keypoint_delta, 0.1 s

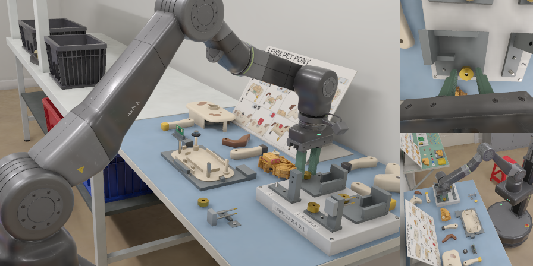R 279 483 1023, 0 100 0, -81 0 -58, 34. Base. Camera 545, 1 36 93, 100 -3 0

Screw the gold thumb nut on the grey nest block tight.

R500500500480500517521500482 B500500500
